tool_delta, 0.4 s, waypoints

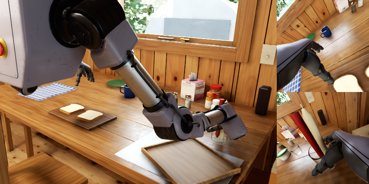R 379 486 1020, -36 55 75, 90 0 43, 96, tips 15 -12 123, 26 105 124, 5 106 125, -16 106 122, -40 102 103. L -300 388 1392, 0 100 0, -58 0 -82, 96, tips 15 12 123, 26 -105 124, 5 -106 125, -16 -106 122, -40 -102 103. Base. Camera 548, 1 30 95, 100 -2 0

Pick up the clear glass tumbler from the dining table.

R500500500500500500492t500510501i500499500m500491500r500491500l502494503 L500500500 B500500500
